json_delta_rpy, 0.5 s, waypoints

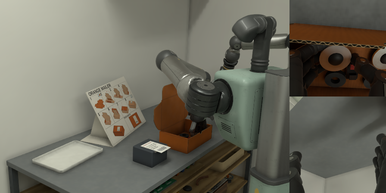R 607 -274 219, 34 -3 -94, 8 100 -1, 126, tips 0 -76 145, 23 73 147, 0 74 147, -23 74 147. L 504 -55 31, 0 1 -100, -46 89 1, 43, tips 0 30 145, 23 -23 146, 0 -31 146, -23 -24 146. Base. Camera -941 971 721, 86 -43 -27, -44 -90 2

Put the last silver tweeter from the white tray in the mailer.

{"right": {"position": {"x": -0.1, "y": 0.3, "z": 0.2}, "thumb": {"thumb_x": 0.0, "thumb_y": 0.0, "thumb_z": 0.3}, "index": {"index_x": 0.0, "index_y": 0.4, "index_z": -0.1}, "middle": {"middle_x": 0.0, "middle_y": 0.0, "middle_z": -0.1}, "ring": {"ring_x": 0.0, "ring_y": 0.4, "ring_z": -0.1}}, "left": {"position": {"x": 0.2, "y": 0.5, "z": -6.6}, "rotation": {"roll": -0.1, "pitch": -0.1, "yaw": 0.0}, "grip": 0.38, "thumb": {"thumb_x": 0.0, "thumb_y": 1.9, "thumb_z": 0.0}, "index": {"index_x": 0.0, "index_y": -2.4, "index_z": 0.0}, "middle": {"middle_x": 0.0, "middle_y": -1.7, "middle_z": 0.3}, "ring": {"ring_x": 0.0, "ring_y": -2.3, "ring_z": 0.0}}, "base": {"forward": 0.0, "left": -0.1, "turn_left": 0.0}}
